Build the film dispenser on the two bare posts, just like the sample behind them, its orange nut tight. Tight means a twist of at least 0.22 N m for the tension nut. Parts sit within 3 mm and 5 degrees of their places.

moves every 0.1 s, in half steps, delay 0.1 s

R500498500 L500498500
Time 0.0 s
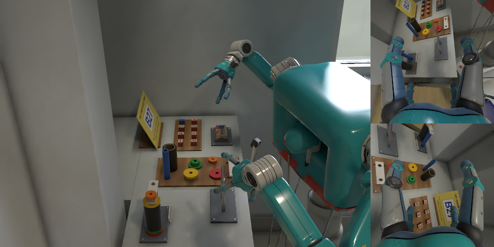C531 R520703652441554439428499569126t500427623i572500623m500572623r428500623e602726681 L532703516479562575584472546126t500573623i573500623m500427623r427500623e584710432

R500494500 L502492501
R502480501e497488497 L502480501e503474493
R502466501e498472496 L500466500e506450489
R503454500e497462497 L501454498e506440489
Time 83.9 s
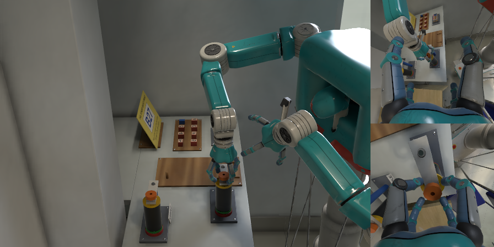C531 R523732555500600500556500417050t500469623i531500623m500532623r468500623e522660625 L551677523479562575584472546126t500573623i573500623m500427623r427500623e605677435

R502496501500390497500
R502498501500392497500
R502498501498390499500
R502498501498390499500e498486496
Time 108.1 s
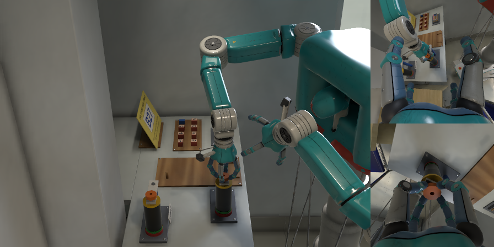C531 R523731555500600500528500596030t500479622i521500622m500522622r478500623e521653623 L551677523479562575584472546126t500573623i573500623m500427623r427500623e605677435

R500496500500556500500t500517491i475500486m500476486r527500484
R500494500500590503500t500519490i473500484m500473484r530500482
R500494500500604503500t500521488i470500481m500470481r532500479
R500494500500604503500
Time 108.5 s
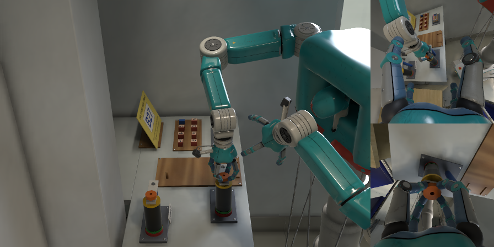C531 R523732555500600500562500579029t500479622i521500622m500522622r478500623e521655623 L551677523479562575584472546126t500573623i573500623m500427623r427500623e605677435

R500494500500604503500e500502500
R501494498502606504500
R501494498502604504500
R501494498500604503500
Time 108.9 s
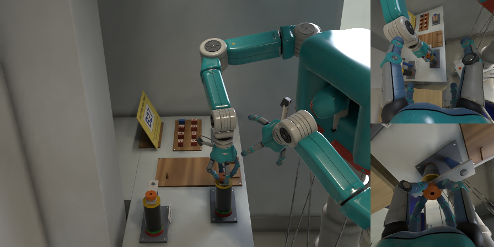C531 R523732555500600500599500511029t500479622i521500622m500521622r479500623e521656624 L551677523479562575584472546126t500573623i573500623m500427623r427500623e605677435

R501494498500604503500
R501494498500604503500
R501494498500604503500
R501494498500604503500e502506501
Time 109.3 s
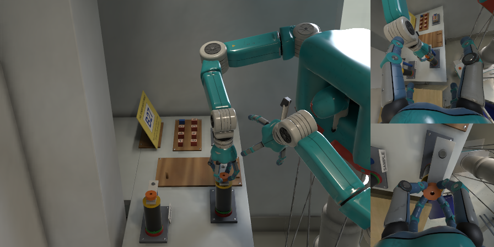C531 R523732555500600500578500438029t500479622i521500622m500521622r479500622e522659625 L551677523479562575584472546126t500573623i573500623m500427623r427500623e605677435

R500494497500606503500
R500494497500604503500
R500494497500602503500
R500494497500602503500e501508498
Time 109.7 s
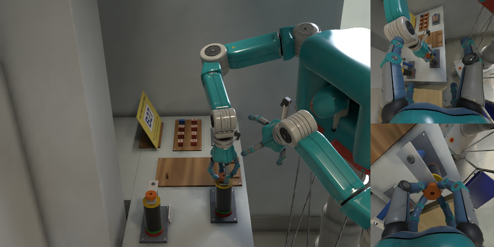C531 R523732556500600500510500401029t500479622i521500622m500521622r479500622e522662626 L551677523479562575584472546126t500573623i573500623m500427623r427500623e605677435

R500494497500606503500
R500494497500604503500
R500494497500604503500
R500494497500604503500
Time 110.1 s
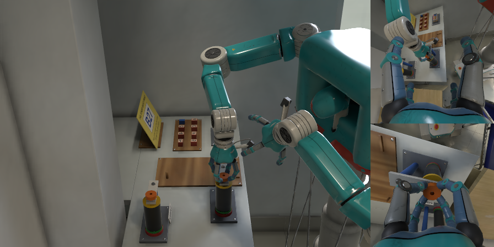C531 R523732555500600500438500422029t500479622i521500622m500521622r479500623e523664626 L551677523479562575584472546126t500573623i573500623m500427623r427500623e605677435

R500492497500604503500e503510500
R500492497500604503500e503508500
R500494497500606503500e504514501
R500492497499598502500
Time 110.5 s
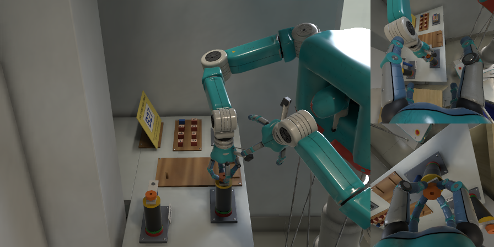C531 R523732556500600500401500489029t500479622i521500622m500521622r478500623e524667627 L551677523479562575584472546126t500573623i573500623m500427623r427500623e605677435

R500492497499580502500
R500492497500566503500
R500492497500562503500
R500492497499556502500
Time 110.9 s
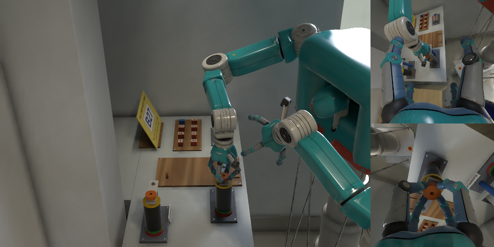C531 R523732556500600500413499549029t500479622i521500622m500521622r478500623e525671627 L551677523479562575584472546126t500573623i573500623m500427623r427500623e605677435

R500492497500540500500e500500500
R500492497500528500500i470499481m499471482r532499479
R501492498499524502500i470499481m499471482r533499478
R501492498499522502500i472499482m499471482r534499478
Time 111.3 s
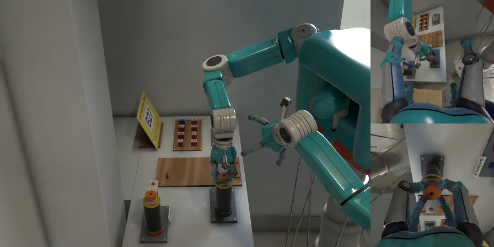C531 R523732555500600500432500573029t500479622i520500622m500521622r477500623e525672627 L551677523479562575584472546126t500573623i573500623m500427623r427500623e605677435

R503492500500522500500t500520489i472499482m499470482r535499477
R503494500500518500500i472499482m499470482r535499477
R501494498500510500500i472499482m499470482r534499478
Ri472499482m499470482r534499478
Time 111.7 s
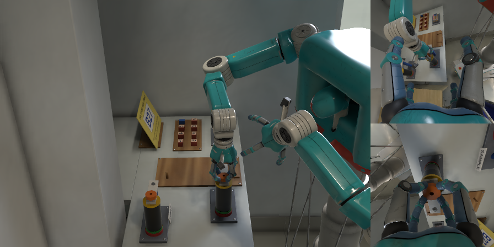C531 R523732555500600500443500582029t500479622i520500622m500521622r477500623e525673627 L551677523479562575584472546126t500573623i573500623m500427623r427500623e605677435

Ri472499482m498470482r534499478
Ri472499482m498470482r534499478
Rt500513494i482499491m499481491r522499489
R501492498t500502499i497500499m500496499r504500499
Rt500499500i501500500m500501500r499500500
R503492500t500498500i502500500m500502500r498500500
R503492500t500497500i503500500m500503500r498500500
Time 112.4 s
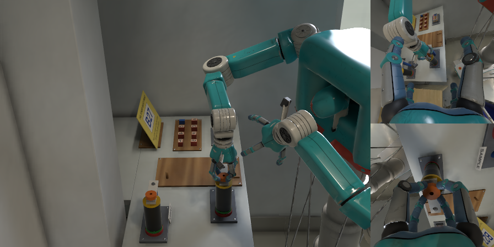C531 R523732555500600500444500583032t500478622i521500622m500523623r475500624e525673627 L551677523479562575584472546126t500573623i573500623m500427623r427500623e605677435

Rt500493500i508500500m500505499r494500499
R502486501t500484501i517500501m500515500r486500500
R503466503t500484501i518500501m500516500r484500500
R510446510t500488501r488500500
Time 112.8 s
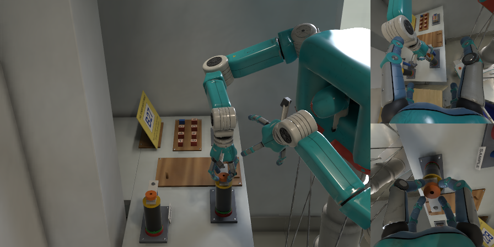C531 R523730555500600500444500583047t500470622i528500623m500530623r469500623e525672627 L551677523479562575584472546126t500573623i573500623m500427623r427500623e605677435

R527432524i508500500m500507500
R541428538
R549432548502500501500t500499500
R547446543e495472535
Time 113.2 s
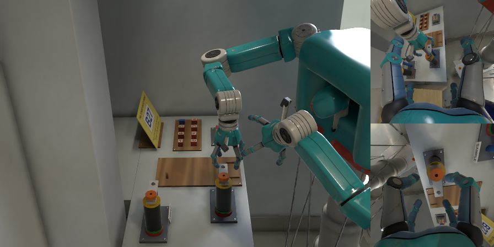C531 R528716560500600500444500583071t500458623i542500623m500542623r458500623e524667632 L551677523479562575584472546126t500573623i573500623m500427623r427500623e605677435

R534462531
R520476519
hold
hold
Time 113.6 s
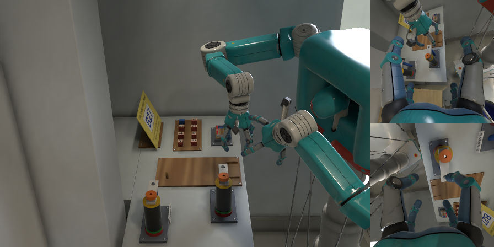C531 R536708567499600500444499583072t500458623i542500623m500542623r457500623e523662637 L551677523479562575584472546126t500573623i573500623m500427623r427500623e605677435

R503498500
hold
hold
hold
